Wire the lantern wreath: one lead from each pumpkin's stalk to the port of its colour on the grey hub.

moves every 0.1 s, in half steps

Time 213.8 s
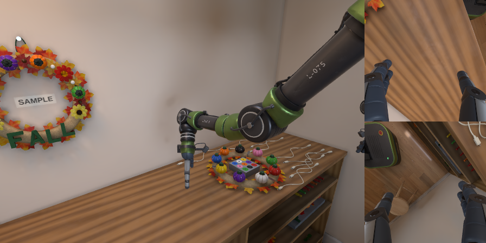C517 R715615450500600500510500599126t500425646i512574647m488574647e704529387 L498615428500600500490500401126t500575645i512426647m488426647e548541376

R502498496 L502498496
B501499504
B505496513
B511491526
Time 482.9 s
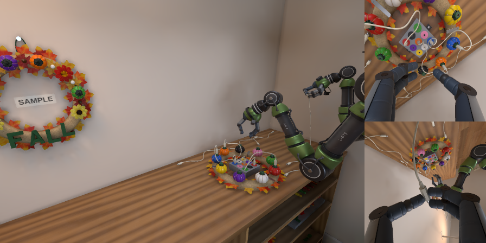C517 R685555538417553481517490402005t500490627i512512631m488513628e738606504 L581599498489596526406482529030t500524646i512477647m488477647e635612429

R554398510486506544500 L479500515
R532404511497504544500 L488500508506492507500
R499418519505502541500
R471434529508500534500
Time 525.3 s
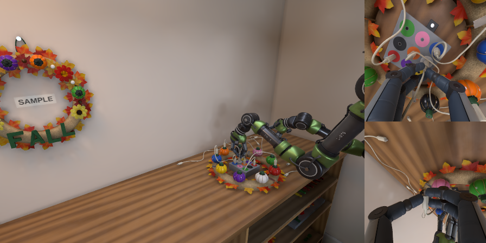C517 R628624531447581526512537408005t500488628i512509630m488511630e732616466 L577637506513599501412511547000t500507645i512491647m488498646e632611431

Li500510496m500505497
Lt500491495m500506497
hold
Lt500489495i500512495m500507497
L503500499
L503504499
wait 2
L501504498t500487494i500514495m500508496
L500506500t500485492i500515493m500510495
L500512500i500516493
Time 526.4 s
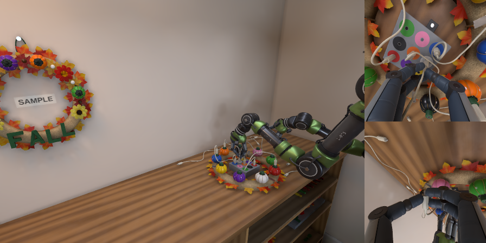C517 R628624531447581526512537408005t500488628i512509630m488511630e732616466 L577637506513599501412511547000t500505644i512491647m488500645e632611431

L501518498t500484491i500517492m500511494
L503524499t500483491m500511494
L503526499t500483490i500518492m500512493
L503526499t500482490i500519492
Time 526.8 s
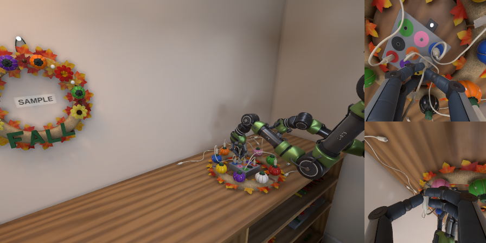C517 R628624531447581526512537408005t500488628i512509630m488511630e732616466 L577638506512599501412510547000t500505644i512491646m488500645e632611431

Lt500486492i500516493m500509495
L503526497t500490495i500513495m500506497
Lt500494498i500510498m500503499
Lt500498500i500507499m500500501
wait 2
L503512497
L503500497
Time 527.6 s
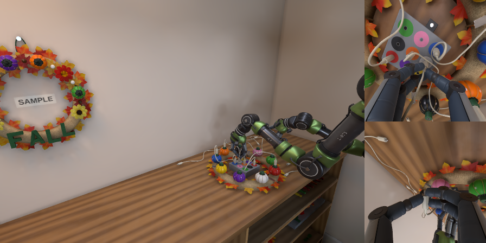C517 R628624531447581526512537408005t500488628i512509630m488511630e732616466 L577638506512599501412510547000t500505644i512490646m488498646e632611431

L503494499
L503490499
L503490499m500502499
Lt500495498i500507498m500503498
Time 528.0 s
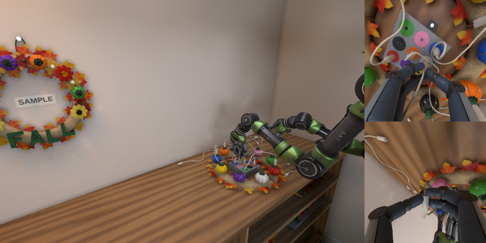C517 R627624532447581526512537408005t500488628i512509630m488511630e732617466 L577637506513599501412511547000t500506645i512491647m488498646e632611431

Li500508497
Lt500493497i500509497m500504498
hold
Lt500492496i500510496m500505498
Lt500492496
Lt500498498i500504497m500498499
Lt500509500i500494499m500487501
